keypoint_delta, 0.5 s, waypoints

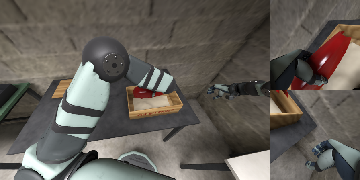R 498 468 353, 1 100 1, -16 0 99, 30, tips 13 18 104, 18 61 105, 3 60 105, -11 61 102. L 108 459 380, -2 100 1, 14 1 -99, 66, tips 12 -1 104, 18 -79 105, 3 -82 105, -11 -83 102. Base. Camera 622, 0 76 65, 100 0 0

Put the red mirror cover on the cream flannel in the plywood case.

R500500500501500495500500504t500500500i500500500m500500500r500500500 L499564499500500515503501485t501475499i500515501m500507500r500503500 B500500500
